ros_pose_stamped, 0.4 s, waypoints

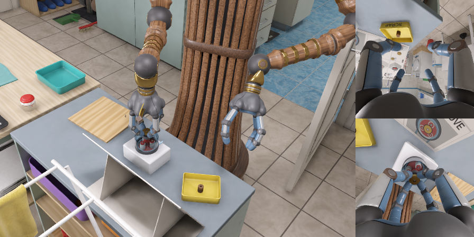R 641 -119 155, 0 0 -100, -59 -81 0, 24, tips 0 -22 179, 22 0 178, 0 22 179, -23 -1 179. L 621 223 190, 65 -3 -76, -59 62 -52, 99, tips 0 59 179, 60 0 179, 0 -60 179, -59 0 178. Camera 1584 241 1069, -74 -19 -64, -29 95 5
right_pose: {position: {x: 0.6414, y: -0.1189, z: 0.1554}, orientation: {x: -0.952, y: 0.308, z: 0.001, w: 0.001}}
right_gripper: {position: 0.0244}
right_thumb: {thumb_x: 0.0000, thumb_y: -0.0222, thumb_z: 0.1792}
right_index: {index_x: 0.0217, index_y: -0.0001, index_z: 0.1777}
right_middle: {middle_x: 0.0004, middle_y: 0.0218, middle_z: 0.1789}
right_ring: {ring_x: -0.0227, ring_y: -0.0007, ring_z: 0.1791}
left_pose: {position: {x: 0.6205, y: 0.2231, z: 0.1895}, orientation: {x: -0.403, y: 0.848, z: -0.160, w: 0.305}}
left_gripper: {position: 0.0992}
left_thumb: {thumb_x: 0.0000, thumb_y: 0.0593, thumb_z: 0.1790}
left_index: {index_x: 0.0595, index_y: 0.0000, index_z: 0.1788}
left_middle: {middle_x: -0.0004, middle_y: -0.0595, middle_z: 0.1790}
left_ring: {ring_x: -0.0590, ring_y: -0.0001, ring_z: 0.1784}

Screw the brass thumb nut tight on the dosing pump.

right_pose: {position: {x: 0.6410, y: -0.1189, z: 0.1559}, orientation: {x: -0.901, y: 0.433, z: 0.000, w: -0.004}}
right_gripper: {position: 0.0300}
right_thumb: {thumb_x: 0.0000, thumb_y: -0.0256, thumb_z: 0.1796}
right_index: {index_x: 0.0261, index_y: 0.0007, index_z: 0.1780}
right_middle: {middle_x: 0.0007, middle_y: 0.0251, middle_z: 0.1792}
right_ring: {ring_x: -0.0259, ring_y: -0.0003, ring_z: 0.1794}
left_pose: {position: {x: 0.6207, y: 0.2224, z: 0.1896}, orientation: {x: -0.404, y: 0.849, z: -0.157, w: 0.302}}
left_thumb: {thumb_x: 0.0000, thumb_y: 0.0593, thumb_z: 0.1789}
left_index: {index_x: 0.0598, index_y: 0.0000, index_z: 0.1787}
left_middle: {middle_x: -0.0004, middle_y: -0.0602, middle_z: 0.1790}
left_ring: {ring_x: -0.0591, ring_y: -0.0001, ring_z: 0.1783}
